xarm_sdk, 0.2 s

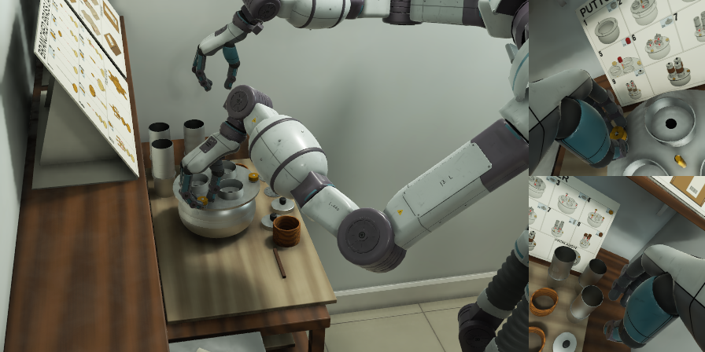R 800 -325 275, -1 0 -100, 100 6 -1, 32, tips 21 31 153, 34 84 155, 9 84 154. L 776 47 148, 0 0 -100, -80 -60 1, 16, tips 21 -40 153, 34 -77 154, 9 -75 154. Base. Camera 452 1608 1174, 10 -85 -52, -99 -12 1
right.set_servo_cartesian([800.3, -324.9, 275.0, -179.4, 0.1, 93.3])
right.set_gripper_position(230)
right.move_thumb(20.9, 31.5, 153.3)
right.move_index(33.6, 84.0, 154.9)
right.move_middle(9.1, 84.0, 154.2)
left.set_servo_cartesian([775.7, 46.6, 148.4, 179.7, 0.0, -53.4])
left.set_gripper_position(114)
left.move_thumb(21.4, -39.8, 152.7)
left.move_index(34.0, -76.9, 154.3)
left.move_middle(8.8, -75.4, 154.2)
base.move(0.0, 0.0, 0.0)

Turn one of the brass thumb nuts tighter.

right.set_servo_cartesian([800.4, -325.0, 275.1, -179.4, 0.1, 93.3])
right.move_thumb(21.0, 31.3, 153.4)
right.move_index(33.6, 83.7, 154.9)
right.move_middle(9.1, 84.1, 154.2)
left.set_servo_cartesian([775.8, 46.8, 148.3, 179.7, 0.0, -70.4])
left.set_gripper_position(0)
left.move_thumb(24.4, -63.8, 143.7)
left.move_index(32.0, -64.9, 150.3)
left.move_middle(7.8, -64.4, 149.3)
base.move(-0.1, 0.0, 0.0)
